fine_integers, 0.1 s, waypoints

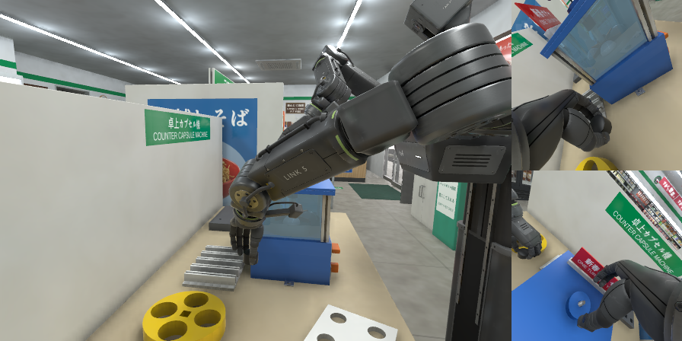R 425 9 1068, 1 0 -100, 100 -1 1, 58, tips 13 4 105, 20 74 105, 5 74 105, -8 34 55, -18 33 50. L 505 219 878, 5 -2 -100, -25 97 -3, 24, tips 13 -22 104, 18 -59 106, 3 -58 105, -11 -53 102, -23 -54 92. Base. Camera 414 775 1142, 15 -98 -14, -99 -15 1
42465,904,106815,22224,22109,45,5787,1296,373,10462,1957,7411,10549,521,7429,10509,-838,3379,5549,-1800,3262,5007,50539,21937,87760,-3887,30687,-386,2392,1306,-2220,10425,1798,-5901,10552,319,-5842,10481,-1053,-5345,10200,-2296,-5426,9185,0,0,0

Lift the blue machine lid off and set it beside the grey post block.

42486,846,106821,22176,22159,40,5757,1302,354,10460,1966,7335,10545,517,7344,10519,-845,3415,5541,-1776,3273,5028,50864,22972,80202,-4022,31144,13,1015,1492,-4038,9852,1721,-4724,10248,350,-5328,10309,-1055,-5386,10204,-2305,-5512,9186,-33,-13,-3
